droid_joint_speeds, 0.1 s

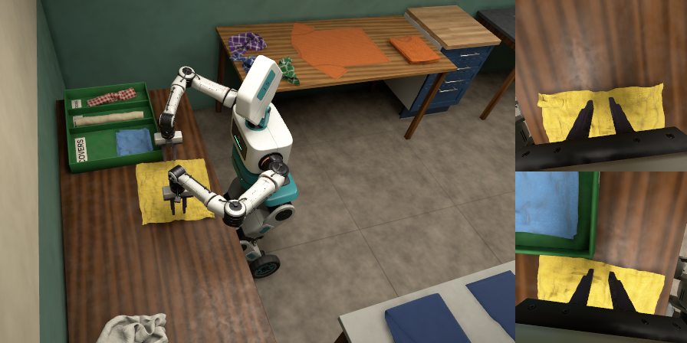R joints 106 40 -105 106 101 -82 -22, 440 -170 53, -1 0 -100, -100 9 1, 36. L joints 98 37 -95 99 96 -89 -34, 469 162 54, 0 0 -100, 100 -8 0, 37. Torso joints 261. Base. Camera 690 1252 1606, -32 -59 -74, -93 34 12

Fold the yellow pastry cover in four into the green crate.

[-0.17, 0.00, -0.07, 0.02, -0.16, 0.15, 0.10, 0.72, -0.16, -0.02, -0.06, -0.03, -0.15, 0.14, 0.00, 0.71, 0.000, 0.000, 0.000, 0.00]
